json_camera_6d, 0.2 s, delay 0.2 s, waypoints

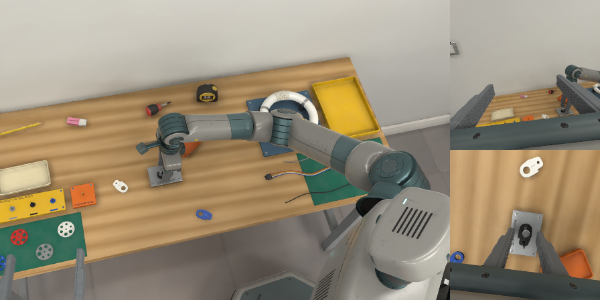R -189 64 1570, -20 46 86, -25 -87 41, 46. L -364 221 1031, -9 -82 56, 100 -8 5, 128. Camera 2284, 10 -45 -89
{"right": {"position": [-0.189, 0.064, 1.570], "rotation": [-0.947, 0.138, -0.292, -0.255, -0.875, 0.413], "gripper": 0.046}, "left": {"position": [-0.364, 0.221, 1.031], "rotation": [0.000, -0.560, -0.828, 0.996, -0.078, 0.053], "gripper": 0.128}}

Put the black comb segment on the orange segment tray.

{"right": {"position": [-0.191, 0.069, 1.583], "rotation": [-0.962, 0.185, -0.203, -0.256, -0.873, 0.415], "gripper": 0.038}, "left": {"position": [-0.364, 0.221, 1.031], "rotation": [0.002, -0.560, -0.828, 0.996, -0.077, 0.054], "gripper": 0.128}}
